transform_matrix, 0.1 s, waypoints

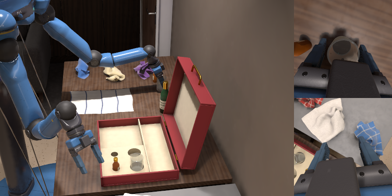R 517 -522 226, 48 -34 -81, -57 -82 0, 70. L 676 448 55, 35 14 -93, 36 -93 0, 75. Base. Camera 853 -1522 1172, -11 84 -53, 99 14 1
right matrix: 0.663 -0.572 0.482 0.517 -0.464 -0.820 -0.335 -0.522 0.587 -0.002 -0.809 0.226; gripper: 0.070
left matrix: 0.867 0.357 0.347 0.676 0.330 -0.934 0.136 0.448 0.373 -0.004 -0.928 0.055; gripper: 0.075
base: 0.000 0.000 0.000

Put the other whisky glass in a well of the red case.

right matrix: 0.670 -0.567 0.479 0.517 -0.460 -0.824 -0.331 -0.522 0.583 0.001 -0.813 0.225
left matrix: 0.867 0.358 0.347 0.677 0.331 -0.934 0.136 0.448 0.373 -0.003 -0.928 0.055; gripper: 0.071
base: 0.000 -0.001 0.000
